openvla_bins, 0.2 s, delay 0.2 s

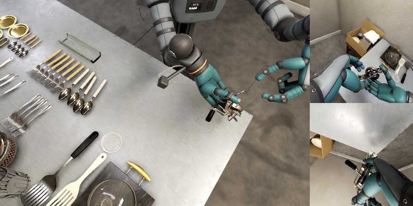R 214 11 546, 72 64 -28, 16 24 96, 96, tips 10 -13 121, 23 120 118, 3 106 126, -13 104 122, -34 117 93. L 288 -44 504, -77 28 58, -30 -95 6, 34, tips 15 -22 124, 24 -71 125, 6 -71 125, -10 -41 66, -22 -39 60. Camera 1525, 2 -46 -89

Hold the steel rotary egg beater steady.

128 128 128 128 128 128 255 128 128 128 128 128 128 128 128 128 128 128 128 128 128 128 128 127 128 128 128 128 90 128 128 128 128 128 128 128 128 128 128 128 128 128 128 128
